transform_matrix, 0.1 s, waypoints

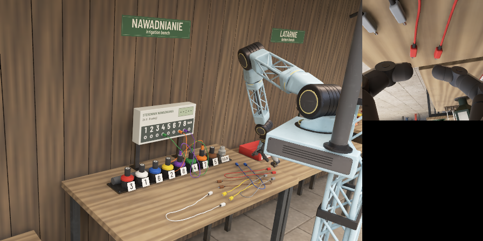R 403 -590 72, -12 -42 -90, 89 -45 9, 26, tips 0 -26 158, 30 125 157, 0 24 160, -30 125 157. Camera -219 1374 868, 53 -80 -28, -82 -57 8
matrix: 0.446 0.887 -0.119 0.403 0.787 -0.452 -0.420 -0.590 -0.426 0.094 -0.900 0.072; gripper: 0.026; thumb: 0.000 -0.026 0.158; index: 0.030 0.125 0.157; middle: 0.000 0.024 0.160; ring: -0.030 0.125 0.157

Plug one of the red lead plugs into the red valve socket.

matrix: 0.509 0.831 -0.223 0.384 0.705 -0.551 -0.446 -0.603 -0.494 0.070 -0.867 0.031; gripper: 0.027; index: 0.030 0.125 0.156; ring: -0.030 0.125 0.156
